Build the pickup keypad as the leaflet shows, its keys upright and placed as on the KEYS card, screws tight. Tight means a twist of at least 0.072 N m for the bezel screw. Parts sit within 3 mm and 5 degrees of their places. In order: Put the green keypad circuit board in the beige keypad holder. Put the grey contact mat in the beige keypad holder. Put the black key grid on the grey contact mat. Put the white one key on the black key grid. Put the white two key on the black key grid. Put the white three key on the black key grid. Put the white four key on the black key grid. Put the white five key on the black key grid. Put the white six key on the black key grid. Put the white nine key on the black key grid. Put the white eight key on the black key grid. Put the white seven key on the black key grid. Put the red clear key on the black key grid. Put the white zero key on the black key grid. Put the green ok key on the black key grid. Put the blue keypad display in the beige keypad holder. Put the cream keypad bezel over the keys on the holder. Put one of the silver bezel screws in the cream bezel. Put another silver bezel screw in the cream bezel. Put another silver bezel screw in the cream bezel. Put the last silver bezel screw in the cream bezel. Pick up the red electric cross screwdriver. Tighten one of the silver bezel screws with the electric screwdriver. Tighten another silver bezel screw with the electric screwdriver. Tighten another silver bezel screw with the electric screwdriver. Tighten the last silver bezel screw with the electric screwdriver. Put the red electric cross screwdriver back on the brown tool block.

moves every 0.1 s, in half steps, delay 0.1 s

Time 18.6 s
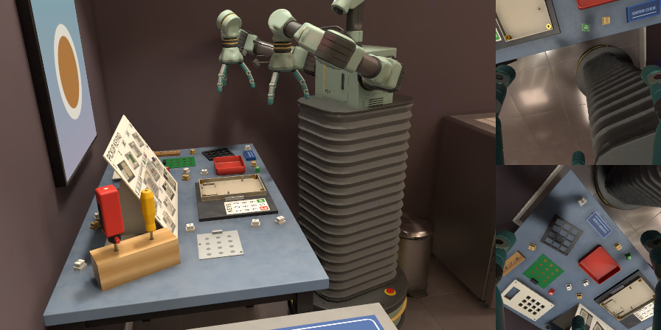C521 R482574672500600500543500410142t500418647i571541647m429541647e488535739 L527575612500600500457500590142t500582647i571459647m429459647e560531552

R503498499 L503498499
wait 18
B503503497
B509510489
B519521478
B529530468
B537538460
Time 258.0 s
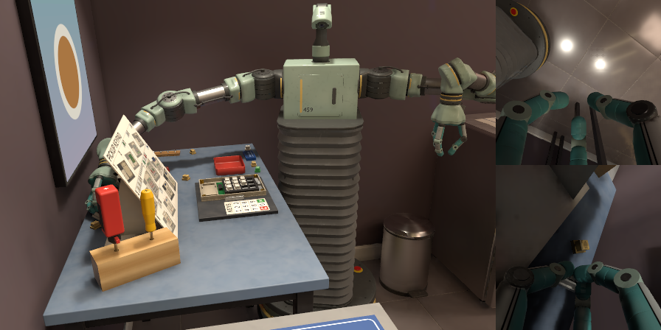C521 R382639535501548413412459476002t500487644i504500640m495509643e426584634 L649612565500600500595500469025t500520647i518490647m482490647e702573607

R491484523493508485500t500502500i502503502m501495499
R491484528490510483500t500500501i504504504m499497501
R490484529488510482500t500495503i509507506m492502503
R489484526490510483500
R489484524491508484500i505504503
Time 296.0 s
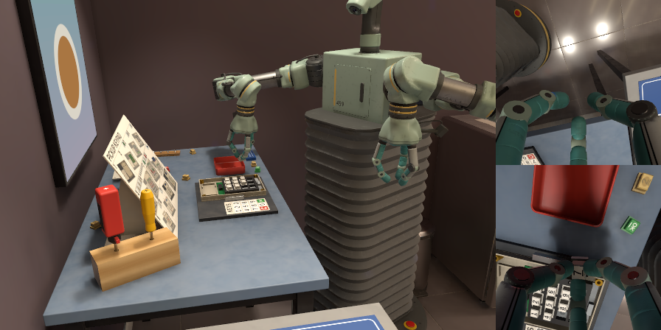C521 R490623599487599506598514483012t500485645i513507645m489506645e475574662 L585600484500600500540500408025t500520647i518490647m482490647e651560473

R517510366500522514500t501513493i485488490m508495496e509458343
R515512377500520514500t501515492i484487488m510493494e519468356
R513516393498516513500t501515492e524486381
R510528429499510509500t501515492e520504422
R505536465t501513494i486488491m506496497e513508456
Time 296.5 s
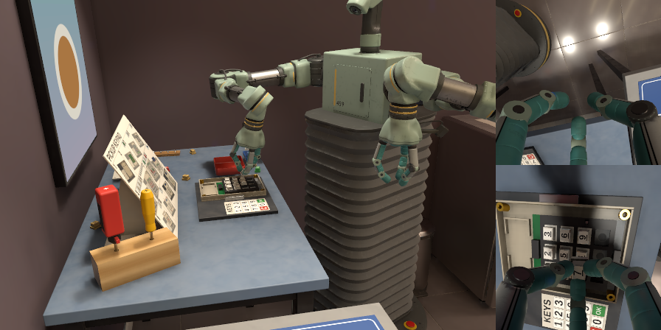C521 R492626572478597510592524469012t500486645i513507645m489506645e476566630 L585600484500600500540500408025t500520647i518490647m482490647e651560473

R501530491t501511494i488489492m504497498
Rt501511495m503498499
Rt501511494i488490492
Rt501511494
hold
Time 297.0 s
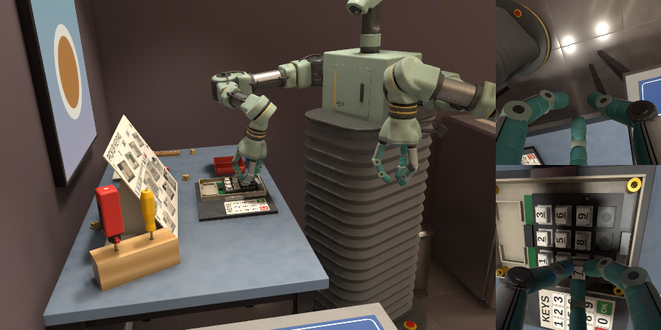C521 R493632567477597510591526467012t500486645i513507645m488506646e478567625 L585600485500600500540500408025t500520647i518490647m482490647e651560473

hold
R501502503500502507500
R501508503503502514500e505490482
R502510504e507482476
R501508503502500508500
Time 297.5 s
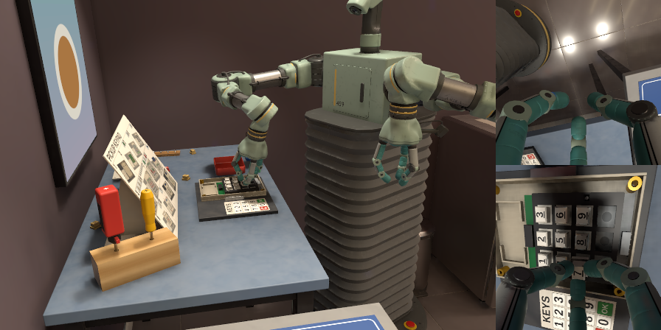C521 R493632567474596511590528467012t500486645i513508645m488506646e478567624 L585600484500600500540500408025t500520647i518490647m482490647e651560473

R501508503
R501506503t501510495i489489492m505497497
R502502501
R503500499497500501500
R506498499496500499500
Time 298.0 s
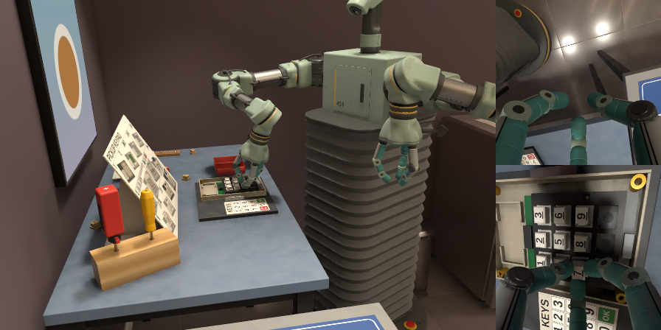C521 R493634567470595512589532467012t500486645i513508645m488506645e478565622 L585600484500600500540500408025t500520647i518490647m482490647e651560473

R504498501494500498500
R505500503492500497500
R504500505491500496500
R501500506490500493500
R498500506490500490500t501512494i487488491m507497497
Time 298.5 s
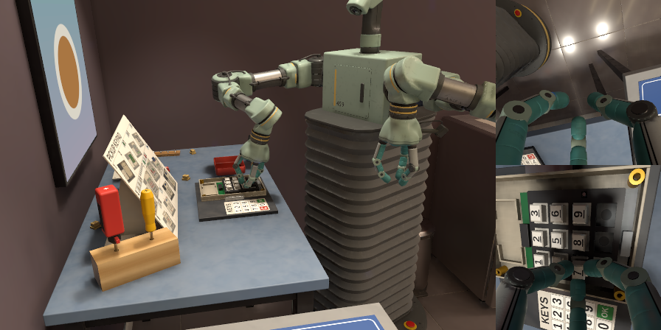C521 R493634567472596507589529466012t500485645i513507645m488506645e478567625 L585600484500600500540500408025t500520647i518490647m482490647e651560473

R495500507491500489500t501514493i486487490m509496495
R497498505492500490500t501511495i489489493m504498498
R497498505
Rt501511495i489489492
Rt501511494
